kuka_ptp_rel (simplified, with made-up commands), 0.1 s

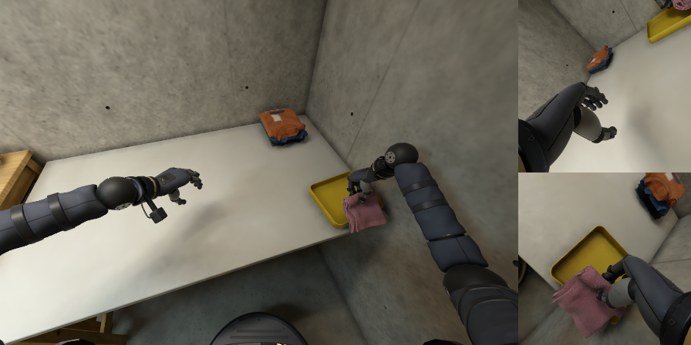R joints 27 36 -15 86 47 -90 -20, 527 -348 77, -31 -18 -93, 80 49 -36, 10, tips 14 32 125, 21 57 126, 4 57 126, -12 50 122, -28 51 109. L joints 51 70 -75 119 43 -30 27, 502 219 143, 23 -10 -97, -77 60 -24, 50, tips 15 -14 125, 21 -80 126, 4 -79 125, -12 -80 121, -28 -82 109. Torso joints 740. Base. Head 0 49. Camera 128 0 668, 66 0 -75, 0 -100 0

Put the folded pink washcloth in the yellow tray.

R: PTP_REL {A1 2.21, A2 -1.21, A3 -1.36, A4 -2.72, A5 -0.87, A6 -0.27, A7 -0.29}
R: GRIP(0.0)
L: GRIP(50.0)
